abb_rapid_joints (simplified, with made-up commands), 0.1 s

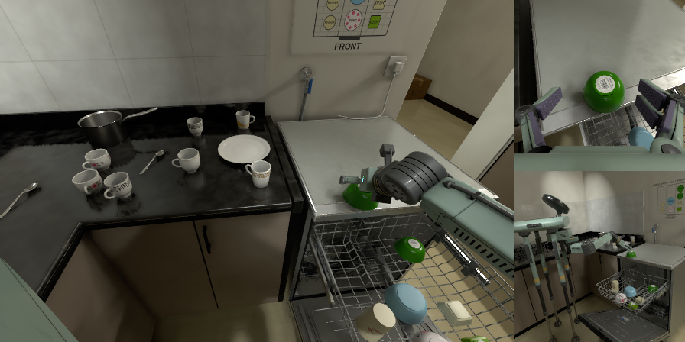R joints 68 97 -81 125 69 -59 -133, 776 24 928, 68 23 -69, 32 -95 0, 115. Torso joints 602. Base. Head 32 39. Camera 229 45 1343, 66 41 -63, 52 -85 0
MoveAbsJ [68.4,97.2,-80.7,125.5,69.2,-58.9,-132.6], v10, fine, tool0;
g_MoveTo 115.0;
Set_torso [602.1];
Set_base [0.0,0.0,0.0];
Set_head [31.5,38.9];

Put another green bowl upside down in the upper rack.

MoveAbsJ [68.2,96.7,-81.4,125.1,68.5,-58.6,-132.7], v30, fine, tool0;
Set_base [0.1,0.1,0.0];
